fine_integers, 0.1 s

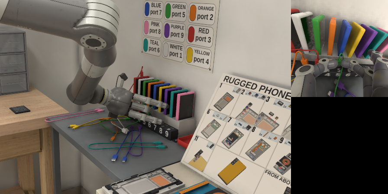R 739 -162 65, 82 -45 -37, -42 -89 15, 7, tips 0 -17 158, 30 94 177, 0 13 162, -30 94 177. Base. Camera -263 -810 473, 80 53 -29, 56 -83 4
73850,-16153,6503,22997,-3884,14985,695,0,-1688,15806,3034,9359,17650,0,1337,16157,-3034,9357,17677,0,0,0

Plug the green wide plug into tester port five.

73831,-16246,6345,22999,-3888,14974,0,0,-788,15306,3034,9458,17650,0,-263,15107,-3034,9413,17622,-2,0,-4
